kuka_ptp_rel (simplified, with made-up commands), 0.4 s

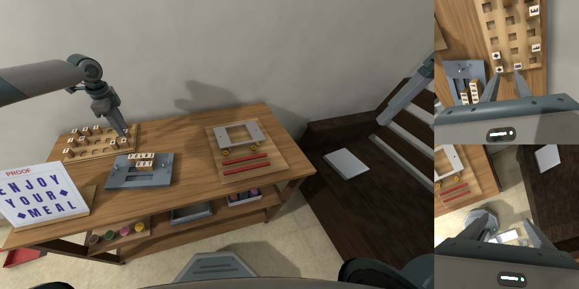R joints 123 82 -89 121 -67 116 -118, 388 -473 326, 0 0 -100, -30 -96 0, 102. L joints 95 50 -102 88 94 -83 -44, 656 364 94, -1 -1 -100, 99 15 -1, 40. Torso joints 659. Base. Camera 132 -5 581, 65 -4 -76, -6 -100 0

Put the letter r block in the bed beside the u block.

R: PTP_REL {A1 -0.05, A2 0.14, A3 -0.06, A4 0.19, A5 -0.08, A6 -0.12, A7 0.00}
L: PTP_REL {A1 -1.44, A2 -1.07, A3 0.22, A4 -4.19, A5 -0.11, A6 1.08, A7 -1.68}
SET_torso({t1 1.4})
